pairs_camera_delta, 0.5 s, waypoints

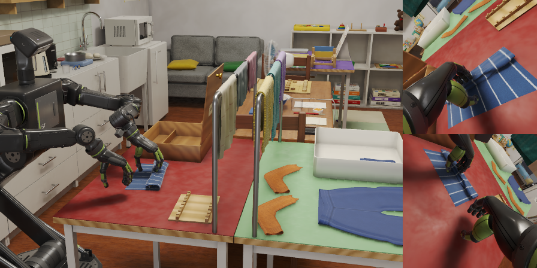R -303 171 1766, 0 95 30, 89 -14 44, 50, tips 15 14 125, 21 79 126, 4 80 125, -12 80 122, -27 82 109. L -207 135 1951, 1 95 30, -100 -1 7, 45, tips 15 -17 124, 21 -77 125, 4 -77 125, -13 -78 121, -28 -80 109. Base. Camera 1527, -1 -95 -30

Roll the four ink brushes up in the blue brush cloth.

R: position x=+0 y=+0 z=+0 thumb thumb_x=+0 thumb_y=+0 thumb_z=+0 index index_x=+0 index_y=+0 index_z=+0 middle middle_x=+0 middle_y=+0 middle_z=+0 ring ring_x=+0 ring_y=+0 ring_z=+0 little little_x=+0 little_y=+1 little_z=+0 | L: position x=+0 y=+6 z=+2 rotation rx=-0.1 ry=+0.5 rz=+0.1 grip=+1 thumb thumb_x=+0 thumb_y=+0 thumb_z=+0 index index_x=+0 index_y=+1 index_z=+0 middle middle_x=+0 middle_y=+1 middle_z=+0 ring ring_x=+0 ring_y=+0 ring_z=+0 little little_x=+0 little_y=+0 little_z=+0 | base forward=+0 left=+0 turn_left=+0.0
